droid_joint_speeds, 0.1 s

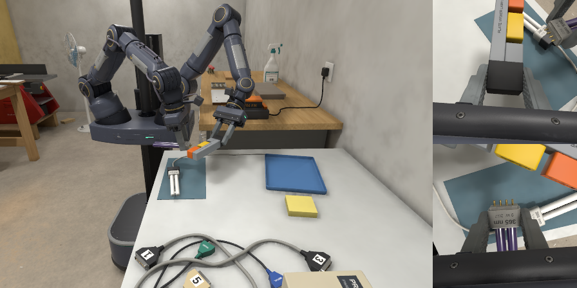R joints -58 69 -23 57 18 63 137, 444 256 106, 0 20 -98, 99 -12 -3, 36. L joints 73 15 31 116 44 37 61, 419 373 116, 61 -41 -67, -56 -83 0, 39. Torso joints 475. Camera 1281 384 479, -91 -2 -40, -2 100 1

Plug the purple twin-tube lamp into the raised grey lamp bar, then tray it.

[-0.17, -0.02, -0.43, 0.07, 0.32, 0.01, 0.39, 0.76, 0.10, -0.18, 0.03, 0.17, 0.12, 0.07, -0.11, 1.00, -0.016]
